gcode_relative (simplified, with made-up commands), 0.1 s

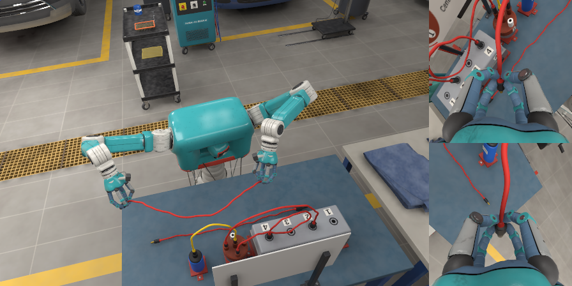R 457 -444 269, 52 20 -83, 15 -98 -14, 15, tips 0 -8 119, 10 0 120, 0 20 123, -19 0 122. L 527 89 267, 50 -34 -80, -32 -93 20, 11, tips 0 9 120, 10 0 120, 0 -15 122, -15 0 122. Base. Camera 1148 -230 1213, -68 15 -72, 28 96 -6

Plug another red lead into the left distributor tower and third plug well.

T1 G91 G1 X6.4 Y3.4 Z4.0 A2.3 B-2.1 C-2.4 S0.0
T2 G91 G1 X11.0 Y-6.5 Z3.4 A-2.7 B-1.8 C2.3 S0.0
